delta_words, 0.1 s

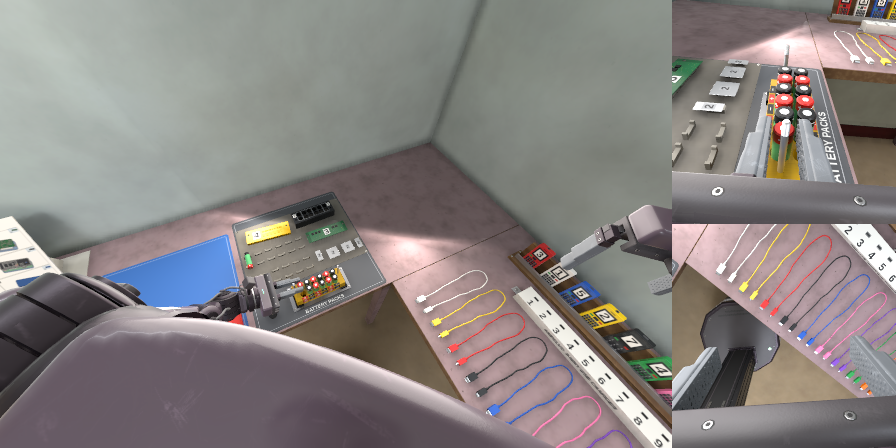R 430 353 157, 0 100 0, 94 0 -34, 110. L -120 732 287, 88 26 39, 40 0 -91, 21. Base. Head 20 54. Camera 1609, 0 81 58, 100 0 0

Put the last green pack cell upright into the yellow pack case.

R right 0 L left 1 up 6 open 11 B500500500
